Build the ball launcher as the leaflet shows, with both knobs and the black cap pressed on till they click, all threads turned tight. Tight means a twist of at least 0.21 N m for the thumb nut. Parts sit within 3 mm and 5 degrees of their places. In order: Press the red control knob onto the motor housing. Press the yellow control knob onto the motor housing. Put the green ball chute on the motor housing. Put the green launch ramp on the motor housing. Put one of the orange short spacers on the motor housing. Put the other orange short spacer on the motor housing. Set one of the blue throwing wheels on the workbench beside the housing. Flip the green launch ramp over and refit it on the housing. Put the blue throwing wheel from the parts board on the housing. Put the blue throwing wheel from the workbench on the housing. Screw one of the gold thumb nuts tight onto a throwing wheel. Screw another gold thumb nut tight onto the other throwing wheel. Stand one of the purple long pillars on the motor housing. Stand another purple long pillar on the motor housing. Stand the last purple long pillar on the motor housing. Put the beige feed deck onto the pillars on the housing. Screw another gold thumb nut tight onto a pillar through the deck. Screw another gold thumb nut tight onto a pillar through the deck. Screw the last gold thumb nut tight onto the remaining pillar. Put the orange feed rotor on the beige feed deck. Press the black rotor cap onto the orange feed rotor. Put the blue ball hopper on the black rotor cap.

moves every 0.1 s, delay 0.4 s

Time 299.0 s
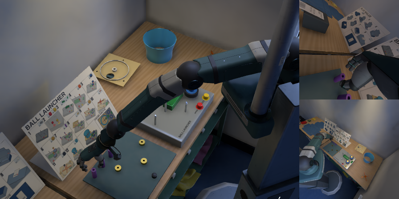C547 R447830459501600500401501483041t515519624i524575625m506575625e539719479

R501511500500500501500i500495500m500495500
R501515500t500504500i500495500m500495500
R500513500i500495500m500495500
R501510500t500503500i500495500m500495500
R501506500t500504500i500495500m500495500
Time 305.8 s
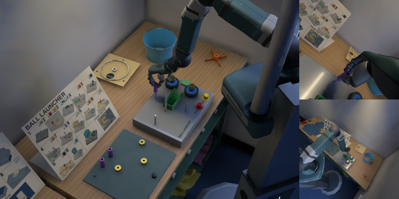C547 R512813562497600500418497557011t515532624i523558626m506559625e556675537

R500506500
R500506500
R500506500
R500506500
R500506500
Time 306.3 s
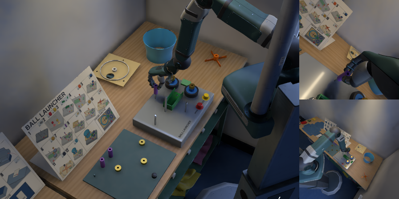C547 R512816562497600500418497557011t515532624i523558626m506559625e556678538

R500506500
R501506500
R501506500
R501506500
R500505500
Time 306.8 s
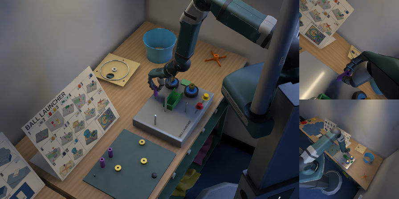C547 R512819562497600500418497557011t515532624i523558626m506559625e555681538

R500505500
R500506500
R500506500
R500506500
R500505500
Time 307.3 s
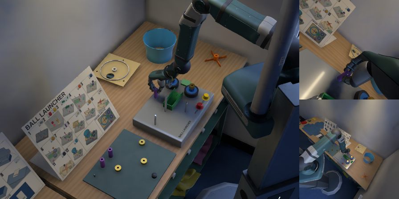C547 R512822562497600500418497557011t515532624i523558626m506559625e554684539

R500504500
hold
hold
Rt501510497i499494498m500495498
Rt500504499i500498499m500498499
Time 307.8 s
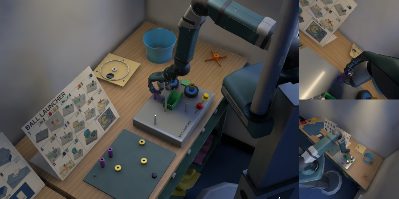C547 R512825562497600500418497557011t515532624i523558626m506559625e553687539

Rt500499500i500501500m500501500
Rt500497500i500503500m500503500
Rt500495500i500505500m500505500
Rt500486500i500512500m500514500
Rt500489500i500515500m500514500
Rt500494500i500511500m500510500
Ri500505500
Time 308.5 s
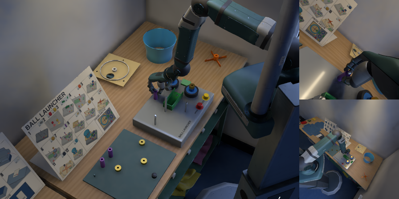C547 R512826562497600500418497557015t515530624i523560626m506560625e553687539

Rm501500500
R500499500
R498493497500499500500
R495487492500498500500
R488486481500495500500
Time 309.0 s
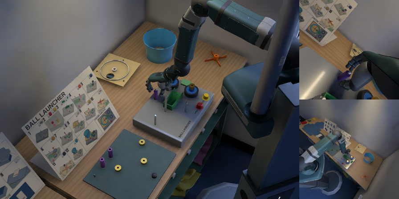C547 R512826562497600500418497557041t515519624i524575625m506575625e553687539

R481490469500492500500
R474494460500490500500
R471496454500488499500
R469498450500487499500
R468499449500487499500
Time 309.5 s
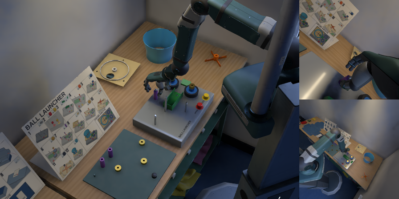C547 R509821557497600500415497553041t515519624i524575625m507575625e553684536

R468500449500488499500
R468500449500488500500
R468501449500488500500
R468501449500488500500
R469502449500489499500
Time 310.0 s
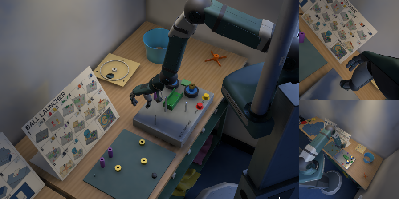C547 R494820533498600500406499534041t515519624i524575625m507575625e546683521

R469503449500489499500
R469504449500489500500
R469505449500490500500
R469505449500491500500
R470506450500491500500
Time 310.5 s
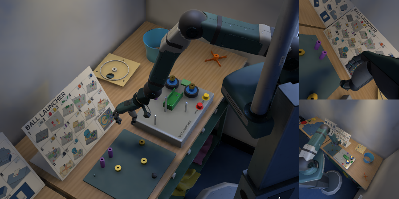C547 R478821509500600500401500514041t515519624i524575625m507575625e541686506

R473507455500492501500
R476508461500494501500
R482510471499496501500
R488511479500497501500
R494511489
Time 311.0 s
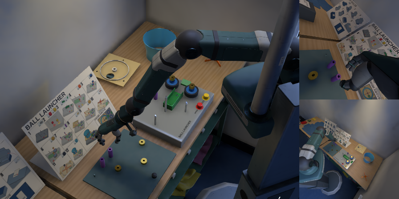C547 R462824484501600501400501496041t515519624i524575625m507575625e538696491

R498509496
R501506499
R501502499500500500500
hold
R500500500
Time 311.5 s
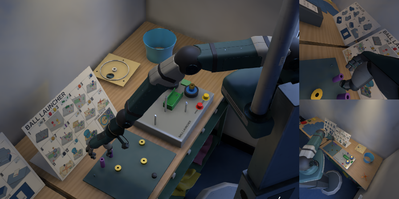C547 R455829472500600500401500490041t515519624i524575625m507575625e538707485

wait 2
R500506501t500505500i500495500m500495500
R500513501499501500500
R501516501t500505500i500495500m500495500
R500513500t500504500i500495500m500495500
R500509500t500504500i500495500m500495500
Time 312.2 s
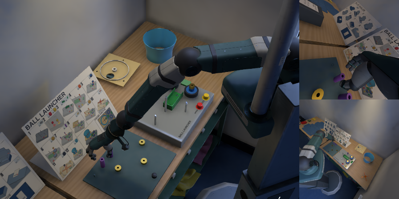C547 R455830472500600500401500490041t515519624i524575626m507574625e538709484

R501506500t500504500i500495500m500495500
R500502500t500504500i500494500m500495500
R500501500t500504500i500494500m500495500
Rt500504500i500494500m500495500
Rt500504500i500494500m500495500
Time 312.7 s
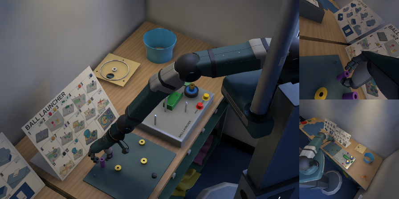C547 R455837472500600500400500491025t515526624i524566626m507566625e538715485

Rt500499500i500498500m500495500
Rt500503499i500498499m500499499
Rt501509497i499496498m499498498
R501499500t501514496i499495498m499497498
R500494500t501510498i499496499
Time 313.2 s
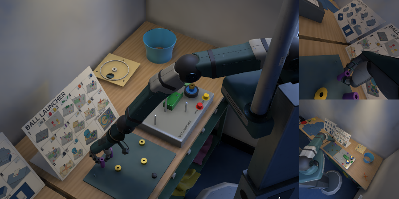C547 R455837472500600500400500491014t515530625i524559626m507559626e538716485

R500488501t501509498
R502479502i499494498m500496498
R506471505500500500500
R514465512500502500500
R524464521500503500500t502510497m500495498
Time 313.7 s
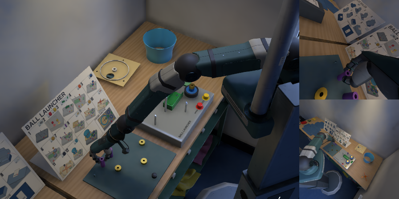C547 R455836472500600500400500491012t515532624i524559626m506559625e538715485

R532467528500504500500t502512497i498493498
R536471531500505499500
R538477533500506499500
R539480534500506499500i499493497
R540483536501506499500
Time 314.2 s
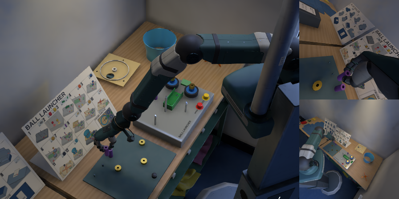C547 R462820478499600500400499494011t515532624i524558625m506558625e538697487

R541485536501507499500
R541487536500508499500
R541488537500508499500
R541490537500508499500
R541492537500509499500
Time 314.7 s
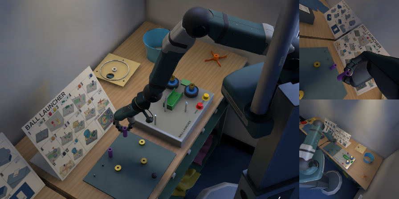C547 R481809495499600500400499504011t515532624i524558625m506558625e543676495

R538495534500509500500
R533498530500508500500
R525503523500506499500
R517506517500504499500
R510508509
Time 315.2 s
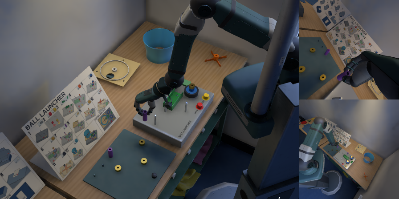C547 R502804512500600500402500519011t515532624i524558625m506558625e549666506

R504508504500501500500
R500505502
R500502501
hold
hold
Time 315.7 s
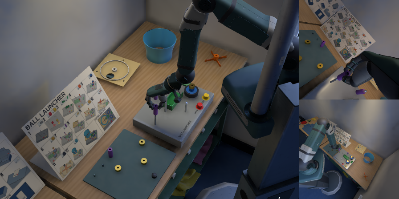C547 R512806521500600500404500527011t515532624i524558625m506558625e550665513

R500500500
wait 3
R500501500
R500503500
R500505500
R500506500
R500506500
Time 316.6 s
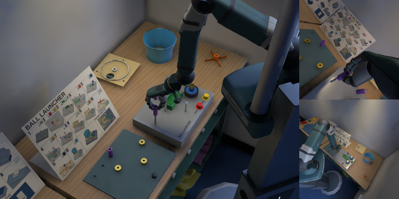C547 R512807521500600500404500527011t515532624i524558625m506558625e550667514

R500505500
R500505500
R500506500
R500506500
R500505500
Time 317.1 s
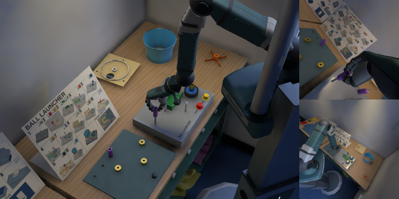C547 R511810521500600500404500527011t515532624i524558625m506558625e549669514

R501505500
R501506500t503512496i498493498
R500506500
R500505500
R500505500
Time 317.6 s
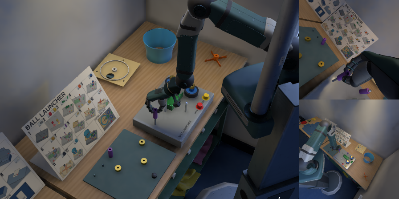C547 R511813521500600500404500527011t515532624i524558625m506558625e548672514

R501506500
R500506500
R500505500
R500505500
R501506500
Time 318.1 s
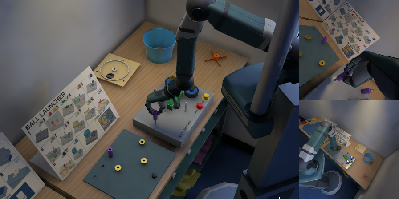C547 R511816521500600500404500527011t516532624i524559626m506558625e546675515

R500506500
R500505500
R500505500
R501506500
R500506500
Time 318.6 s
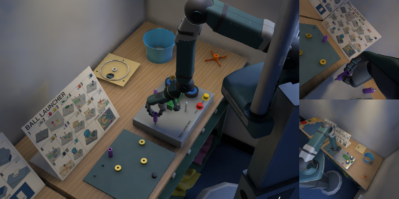C547 R512819521500600500404500527011t516532624i524559626m506559625e545678515

R500506500
R500505500t501511497i498491497
R500505501
R500506500
R501506500
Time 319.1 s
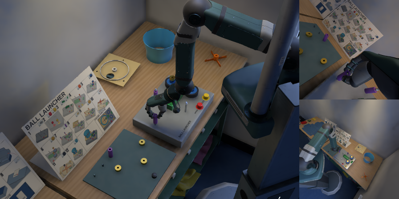C547 R511822521500600500404500527011t516532624i524559626m506558625e544680515

R501505500
R500505501
R500504500
hold
R500501500
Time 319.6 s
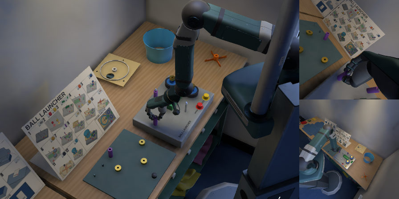C547 R512825521500600500404500527011t515532624i523558625m506558625e544683516

hold
hold
Rt501506499i499496499m500498500
Rt501500500i500500501m500500501
Rt500498500i500502500m500502500
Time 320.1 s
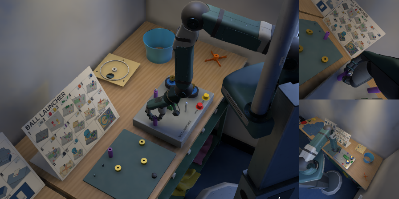C547 R511826521500600500404500527011t515532624i523558625m506558625e543685516

Rt500496500i500504500m500504500
Rt500490500i500509499m500512500
Rt500487500i500517499m500517500
Rt500492500i500513500m500512500
Ri500507500m500505500
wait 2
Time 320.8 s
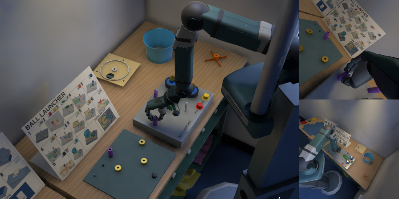C547 R511826521500600500404500527022t515526624i523563626m506563625e543685516

R500495500
R500487499
R494480495500499500500
R484477488500497500500
R473480480500494500500
R463488474500492500500
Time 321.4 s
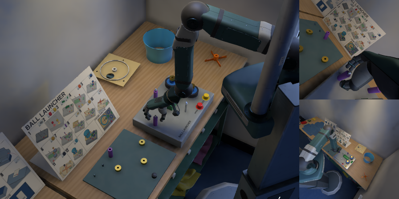C547 R511825521500600500404500527041t515518624i523575625m506575625e543684516

R458496469500491500500
R456502467500491500500
R457505467500492500500
R457508467500493500500
R458511468500493501500
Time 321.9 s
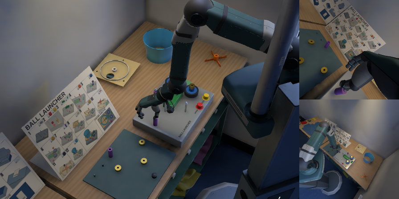C547 R501816514500600500402500520041t515518624i523575625m506575625e544676509

R458514468500493501500
R461515470500494501500
R466514474500495500500
R474514480
R481514486500498501500
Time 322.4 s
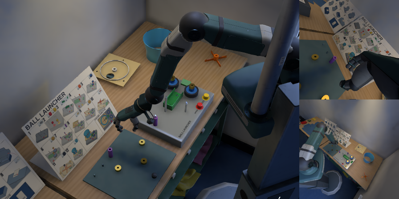C547 R479819498500600500400500506041t515518624i523575625m506575625e540685498

R489513491
R496510496
R500507499
R500503500
R500501500500500500500
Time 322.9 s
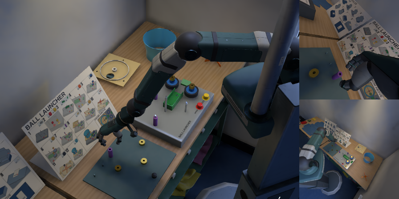C547 R463827486501600500400501498041t515518624i523575625m506575625e538699492

hold
hold
R501507500t500506500i500495500m500495500
R501513500
R501516500i500495500m500495500
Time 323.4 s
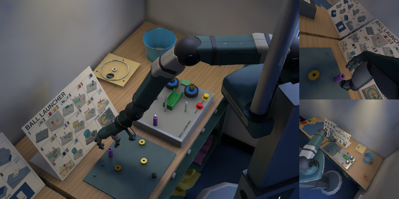C547 R462830485500600500400500497041t515518624i523575625m506575625e537703491

R500513500t500505500i500495500m500495500
R501510500t500504500i500495500m500495500
R500505500t500505500i500495500m500495500
R500502500t500505500i500495500m500495500
Rt500505500i500495500m500495500
R500500500t500505500i500495500m500495500
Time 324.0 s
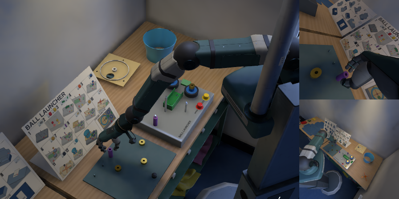C547 R462836485501600500400501497029t515525625i523569625m506569625e537708491

Rt500505500i500495500m500495500
Rt500500499i500494500m500499500
Rt501506498i500498499m500498499
Rt501511496i499497498m500496497
R501499500t501512497m500496498
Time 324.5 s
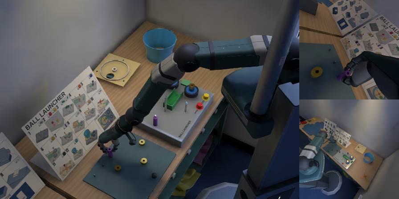C547 R462837485500600500400500497015t515531625i523561626m506561626e537710491

R501494500
R501487500t501509498i499496499
R503478502500501500500i499495498
R506470505
R517465512500502500500t501509497m500495498
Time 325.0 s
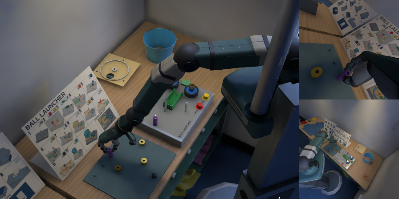C547 R462837485500600500400500497012t515533624i524560625m506560625e537710491

R529464519500503500500t501511497i499495499
R538467524500505500500t501512496i499494498m499494497
R542472527500506500500
R544476529500506499500
R545480531500506499500
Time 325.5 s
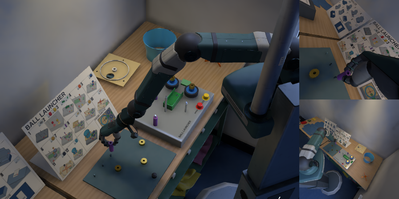C547 R465826487500600500400500499012t515533624i523560625m507560625e538696492

R546483532500507499500
R547485532500508499500
R548486533500508499500
R548488533500509499500
R548490533500510499500
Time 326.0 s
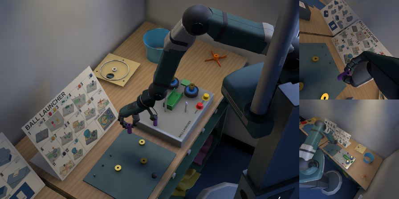C547 R486811501499600500400499509011t515534624i524560625m506559625e543675500

R548491533500510500500
R548492534501511500500
R549493534500512499500
R549496534500513499500
R548498534500514500500
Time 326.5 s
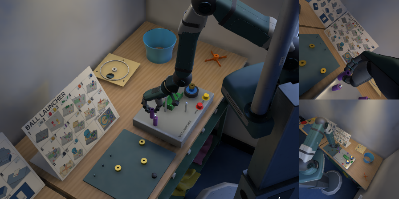C547 R510804516499600500403500524011t515534624i524560625m506559625e550664510

R544501531500513500500
R539504527500512499500
R529508520500509499500
R519511514501506500500
R510511508501503500500
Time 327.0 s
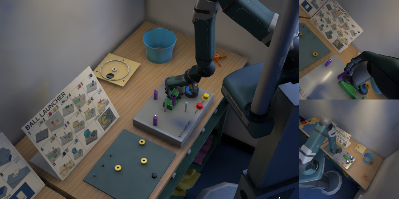C547 R534801532499600500410499544011t515534624i524560625m506559625e558661525

R504509504
R501506501
hold
hold
hold
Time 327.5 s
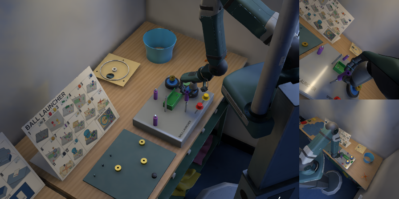C547 R547805541499600501418499557011t515534624i524560625m506559625e561666536

R501501500500501500500
R502503499500502502500
R502505499500502502500
R501505500
R500505500
R500506500
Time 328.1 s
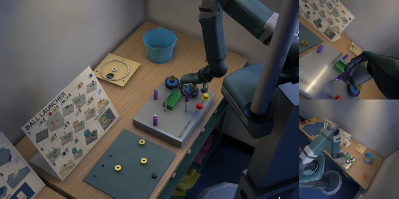C547 R548807541499600501418499557011t515534624i524560625m506559625e560668537

R500506500
R500505500
R500505500i499493498m500495499
R500506500
R500506500
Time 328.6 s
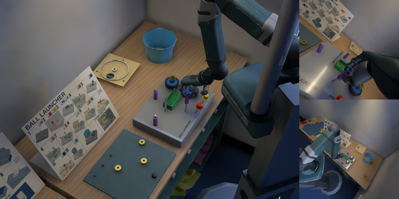C547 R548810541498600501419498558011t515534624i524560625m506559625e559671538

R500506500
R500499500
hold
hold
hold
